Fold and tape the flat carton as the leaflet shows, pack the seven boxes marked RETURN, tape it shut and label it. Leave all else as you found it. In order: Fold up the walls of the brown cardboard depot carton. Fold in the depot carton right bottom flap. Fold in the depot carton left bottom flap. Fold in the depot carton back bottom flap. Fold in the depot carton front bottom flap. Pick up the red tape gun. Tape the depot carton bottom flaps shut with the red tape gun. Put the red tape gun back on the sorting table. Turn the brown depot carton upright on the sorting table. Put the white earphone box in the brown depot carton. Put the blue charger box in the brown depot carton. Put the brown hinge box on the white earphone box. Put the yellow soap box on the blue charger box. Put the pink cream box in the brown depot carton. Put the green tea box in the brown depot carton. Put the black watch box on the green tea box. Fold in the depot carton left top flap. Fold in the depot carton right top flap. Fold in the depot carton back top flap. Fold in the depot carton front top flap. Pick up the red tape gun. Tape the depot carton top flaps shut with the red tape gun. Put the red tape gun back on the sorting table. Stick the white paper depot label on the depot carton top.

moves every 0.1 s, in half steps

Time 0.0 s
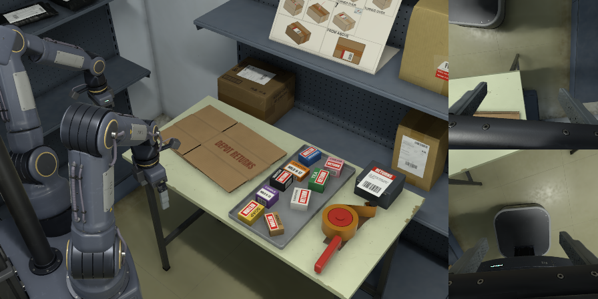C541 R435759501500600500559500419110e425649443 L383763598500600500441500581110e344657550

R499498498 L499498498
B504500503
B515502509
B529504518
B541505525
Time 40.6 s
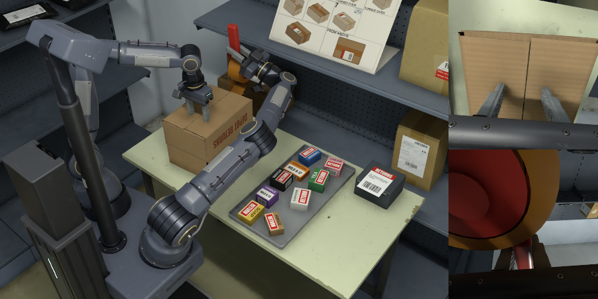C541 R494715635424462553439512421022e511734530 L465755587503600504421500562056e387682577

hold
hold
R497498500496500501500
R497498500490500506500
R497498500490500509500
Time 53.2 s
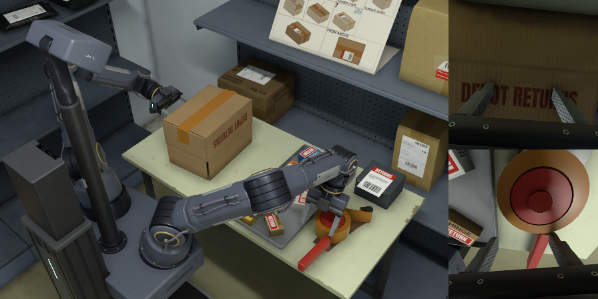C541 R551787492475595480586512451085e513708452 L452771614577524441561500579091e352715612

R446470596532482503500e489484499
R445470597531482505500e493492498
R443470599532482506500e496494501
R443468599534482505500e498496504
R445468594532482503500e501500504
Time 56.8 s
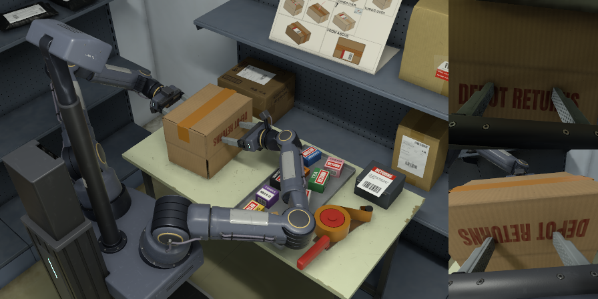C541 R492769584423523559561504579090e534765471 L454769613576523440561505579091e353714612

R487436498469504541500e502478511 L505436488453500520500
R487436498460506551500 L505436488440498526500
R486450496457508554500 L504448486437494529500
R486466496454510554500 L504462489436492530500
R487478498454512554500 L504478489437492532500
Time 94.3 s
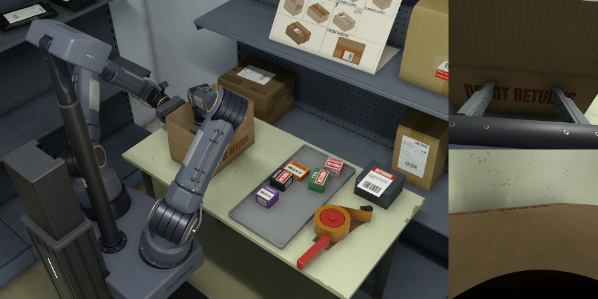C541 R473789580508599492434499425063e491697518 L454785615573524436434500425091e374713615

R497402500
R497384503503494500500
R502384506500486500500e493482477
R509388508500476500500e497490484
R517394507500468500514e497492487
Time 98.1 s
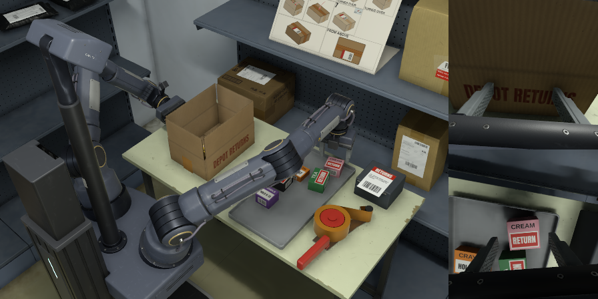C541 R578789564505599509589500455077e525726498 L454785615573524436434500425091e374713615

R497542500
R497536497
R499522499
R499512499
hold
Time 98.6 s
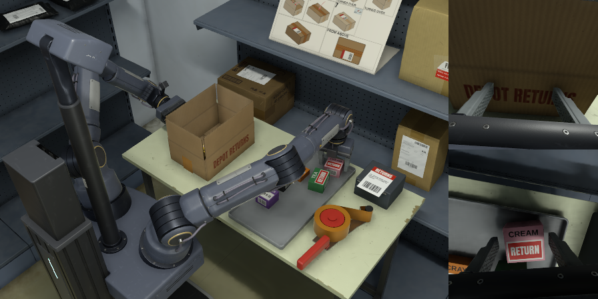C541 R578797564505599509589500455077e527730497 L454785615573524436434500425091e374713615

hold
R499498499500500500475
hold
hold
hold
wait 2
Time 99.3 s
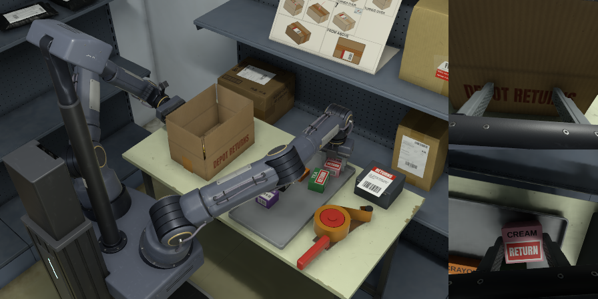C541 R578797564505599509589500455055e527730497 L454785615573524436434500425091e374713615

hold
hold
hold
R499498499500500500496
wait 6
R499462499
R497426500
R493410501500496500500
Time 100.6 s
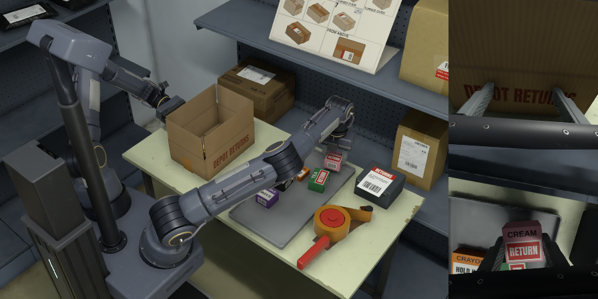C541 R578790564505599509589500455054e526727498 L454785615573524436434500425091e374713615

R486412505500492500500
R461424516500482500500
R435430526500470500500e483466499
R412432533500460500500e482464497
R401440537500454500500e480464502
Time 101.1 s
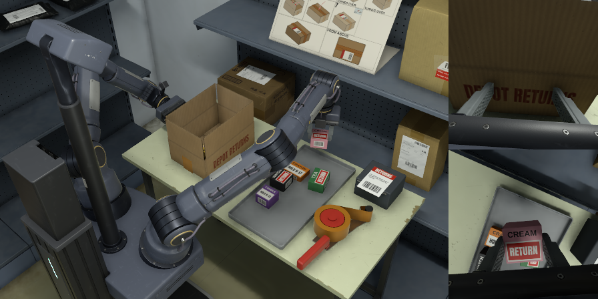C541 R562768571502599510598500480054e521717498 L454785615573524436434500425091e374713615

R395440542500450500500e477466510
R395438542500450500500e475472517
R397440541500452500500e476478521
R397442541500452500500
R394446543501452501500
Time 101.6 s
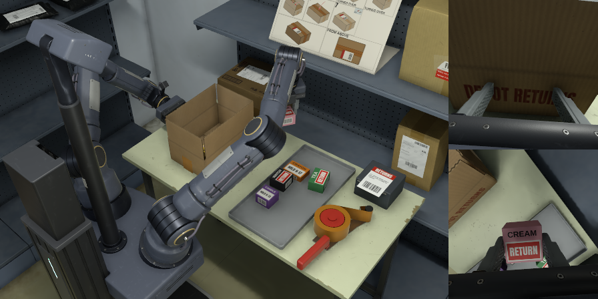C541 R534752583498599510596499527054e514709502 L454785615573524436434500425091e374713615

R394452546500456503500
R395462550500460500500
R396474555500464500500
R396480557500466500500
R396486560500468500500e461514567
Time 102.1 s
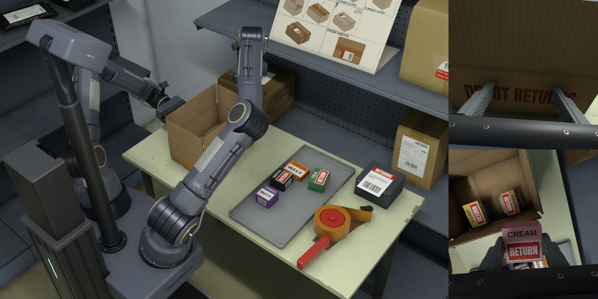C541 R505743598494600508580500560054e504706516 L454785615573524436434500425091e374713615

R399496558500472500500
R405506555501474501500
R419524550501480501500
R435550544500486500500
R451576535501492499500
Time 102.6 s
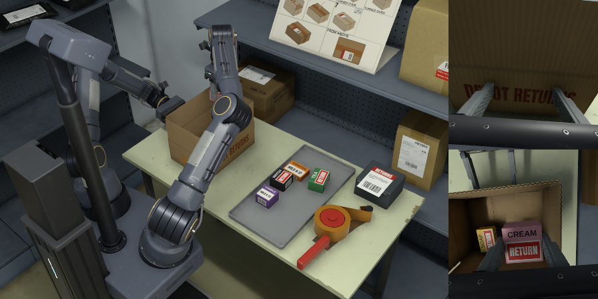C541 R482751613493600507567500574054e493711532 L454785615573524436434500425091e374713615

R461594529
R472602520501500501500e517542519
R482600513e520544517
R491600505e522540510
R497594500e519536507
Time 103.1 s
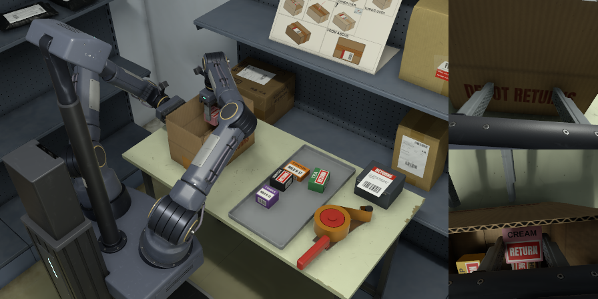C541 R476777617492599507567500575054e497721536 L454785615573524436434500425091e374713615

R499588499e517536507
R499580499e514534509
R500560497e509528508
R500536497500500500515
R500516497
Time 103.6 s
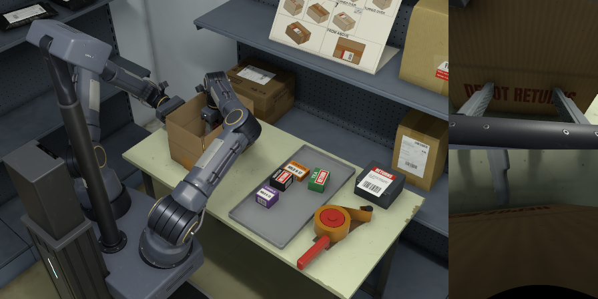C541 R476797617492599507567500575054e500729538 L454785615573524436434500425091e374713615

hold
hold
hold
hold
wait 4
R503498497
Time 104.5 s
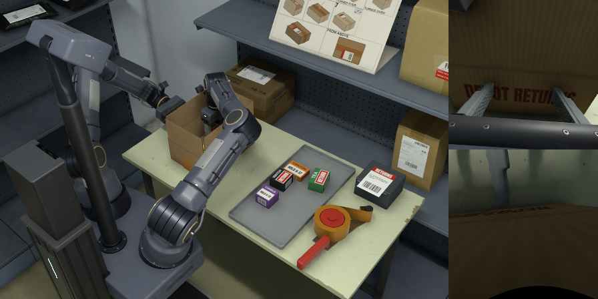C541 R476797617492599507567500575069e500729538 L454785615573524436434500425091e374713615

hold
R502500496
hold
R500498497
R500490497
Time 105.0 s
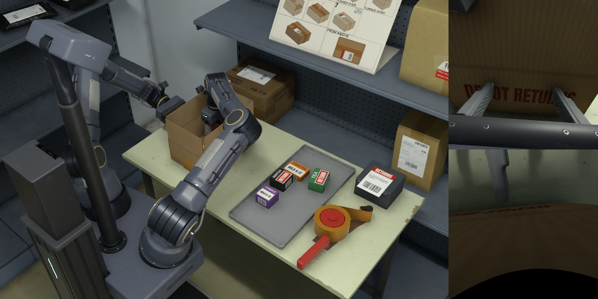C541 R476797617492599507567500575069e501729538 L454785615573524436434500425091e374713615

R500450497
R500408497
R503390495
R509386489e485462489
R521388479500498500500e493464483
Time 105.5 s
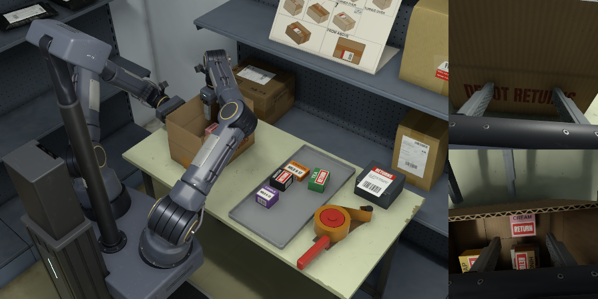C541 R478771616492599507566500575069e497719535 L454785615573524436434500425091e374713615

R534392470500496500500e497464476
R545400460500496500500e503466470
R552418454500496500525
R566442444500494500500
R578468434500494500500
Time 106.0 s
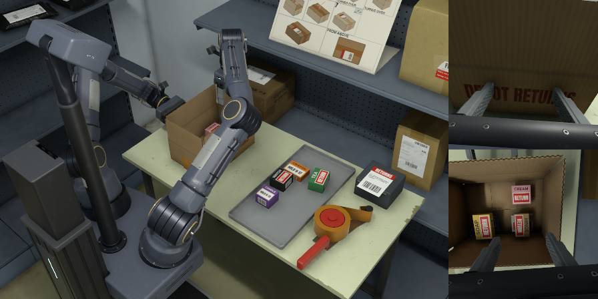C541 R493749604492599507563500578069e500710525 L454785615573524436434500425091e374713615

R587492426500492500500
R593506421500492500500e553498427
R592518423500492500500e550506429
R592526423500492500500e542506433
R586536429500492500500e536510436
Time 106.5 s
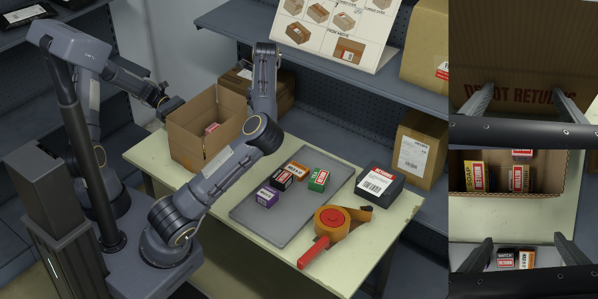C541 R518753583491599507557499582094e513709505 L454785615573524436434500425091e374713615

R586546432499494499500e533516441
R583552434499494499500e530520447
R583556434500492500500e529524448
R581558434500492500500e525526453
R579558438500494500500e524528460
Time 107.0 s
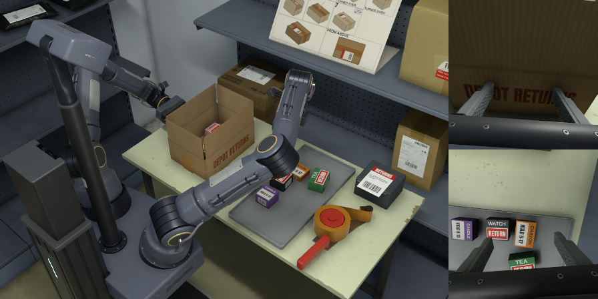C541 R541769565491599506551500586094e521714489 L454785615573524436434500425091e374713615

R580558437500494500500e523532463
R583558434500492500500e523534466
R583558434499492499500e522536470
R576554441499494499500
R546534462
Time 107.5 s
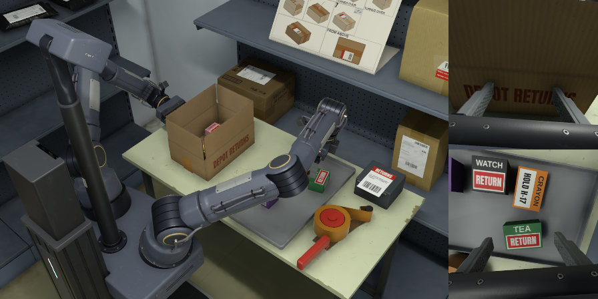C541 R561783550491599505545500589094e527723480 L454785615573524436434500425091e374713615

hold
hold
hold
R500498500
hold
R497508500
